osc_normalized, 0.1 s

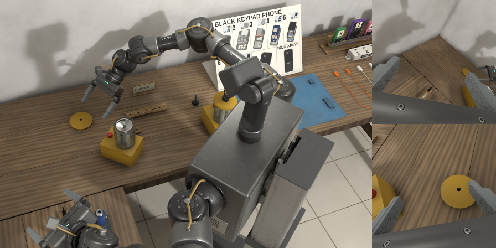R 672 -47 96, 11 76 -63, 99 -15 -1, 110. L 335 471 413, 90 -16 -40, -8 -97 21, 110. Base. Camera -173 770 1405, 31 -56 -77, -84 -55 7

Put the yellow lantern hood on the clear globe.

[0.066, 0.010, -0.049, 0.015, 0.000, -0.048, -1.00, 0.000, 0.000, 0.000, 0.000, 0.000, 0.000, -1.00, 0.000, 0.000, 0.000]
